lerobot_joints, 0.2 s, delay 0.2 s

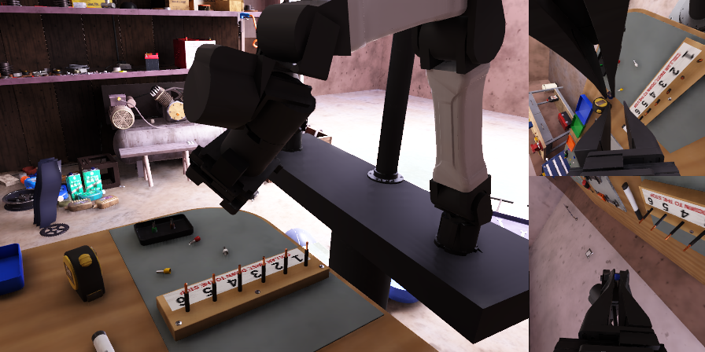R joints 57 32 99 -37 97 -36, 439 194 178, 64 76 -6, -64 49 -60, 9. L joints -6 20 83 62 55 41, 454 221 172, 28 -55 -79, -59 55 -59, 22. Camera 621 687 382, -40 -84 -38, -90 43 1
{"right_j1.pos": 56.8, "right_j2.pos": 31.7, "right_j3.pos": 99.0, "right_j4.pos": -37.0, "right_j5.pos": 96.9, "right_j6.pos": -36.4, "right_grip.pos": 12, "left_j1.pos": -6.2, "left_j2.pos": 20.1, "left_j3.pos": 82.6, "left_j4.pos": 61.9, "left_j5.pos": 55.0, "left_j6.pos": 41.4, "left_grip.pos": 30}

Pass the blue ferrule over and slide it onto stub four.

{"right_j1.pos": 57.0, "right_j2.pos": 34.5, "right_j3.pos": 89.1, "right_j4.pos": -23.8, "right_j5.pos": 97.0, "right_j6.pos": -26.7, "right_grip.pos": 10, "left_j1.pos": -9.6, "left_j2.pos": 12.1, "left_j3.pos": 90.8, "left_j4.pos": 58.0, "left_j5.pos": 58.3, "left_j6.pos": 26.1, "left_grip.pos": 30}
